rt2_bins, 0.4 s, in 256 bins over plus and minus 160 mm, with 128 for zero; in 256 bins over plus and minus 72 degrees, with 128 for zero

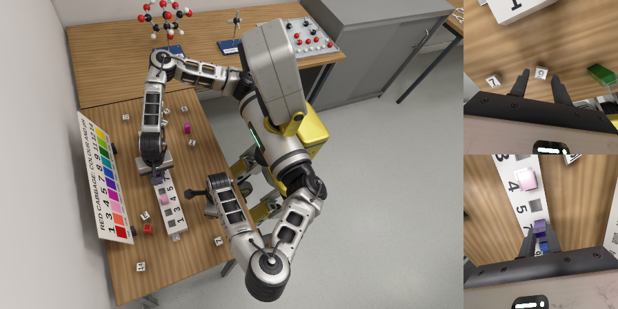R 430 -63 66, 0 0 -100, 100 0 0, 21. L 283 110 40, 0 0 -100, -54 -84 0, 44. Base. Camera 461 401 950, -30 -45 -84, -92 38 13

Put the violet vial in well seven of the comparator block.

0 128 129 124 128 128 128 175 128 128 115 128 128 129 226 128 128 128
